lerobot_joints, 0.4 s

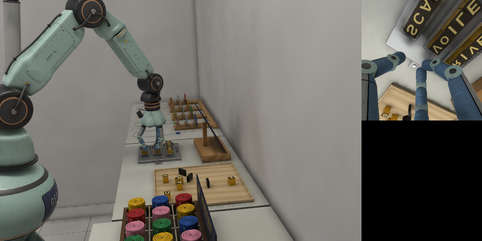R joints -33 33 105 -6 34 31, 394 271 859, 0 2 -100, 99 12 0, 20, tips 0 -38 147, 8 4 147, -7 3 146. Torso joints 268. Base. Camera 404 -1138 1326, 6 96 -25, 99 -8 -6
{"j1.pos": -32.5, "j2.pos": 33.4, "j3.pos": 104.9, "j4.pos": -6.4, "j5.pos": 34.3, "j6.pos": 30.8, "grip.pos": 14, "thumb_x.pos": 0.0, "thumb_y.pos": -37.7, "thumb_z.pos": 147.0, "index_x.pos": 7.9, "index_y.pos": 4.1, "index_z.pos": 146.6, "middle_x.pos": -7.2, "middle_y.pos": 3.1, "middle_z.pos": 146.2, "t1.pos": 267.8, "forward.pos": 0.0, "left.pos": 0.0, "turn_left.pos": 0.0}

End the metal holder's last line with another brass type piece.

{"j1.pos": -19.1, "j2.pos": 31.0, "j3.pos": 108.4, "j4.pos": -4.6, "j5.pos": 32.3, "j6.pos": 8.1, "grip.pos": 14, "thumb_x.pos": 0.0, "thumb_y.pos": -38.2, "thumb_z.pos": 147.0, "index_x.pos": 6.9, "index_y.pos": 4.2, "index_z.pos": 146.1, "middle_x.pos": -6.9, "middle_y.pos": 3.5, "middle_z.pos": 146.1, "t1.pos": 267.8, "forward.pos": -0.1, "left.pos": 0.2, "turn_left.pos": 0.0}
